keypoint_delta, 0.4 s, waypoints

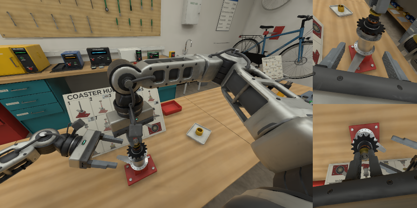R -67 283 211, 0 100 0, -84 0 -54, 16. L -141 350 212, 93 37 6, 6 0 -100, 80. Base. Camera 475, 0 56 83, 100 0 0

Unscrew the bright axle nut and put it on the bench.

R500500500473500531527500468 L500500500 B500500500
